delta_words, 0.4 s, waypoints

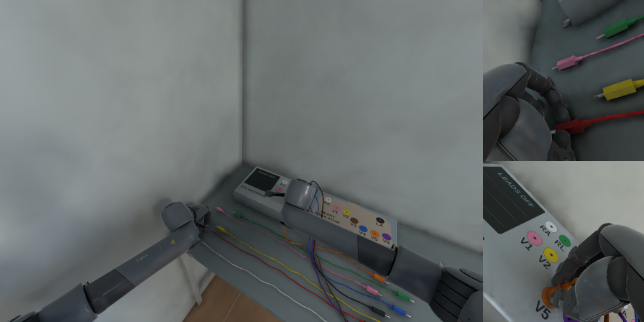R 193 587 519, 6 99 12, 33 -13 94, 1, tips 17 40 123, 25 59 125, 6 55 124, -14 43 56. L -147 666 462, 1 100 1, -20 1 -98, 0, tips 16 -34 107, 25 -57 109, 6 -44 65, -13 -42 58. Base. Camera 668, 0 60 80, 100 0 0

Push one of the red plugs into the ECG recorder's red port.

R up 1 tipnear 1 close 1t500496500i500502499m500506500r500498507 L right 11 up 26 away 3 tipnear 1t502491496i499510494m500499498r500499498 B500500500
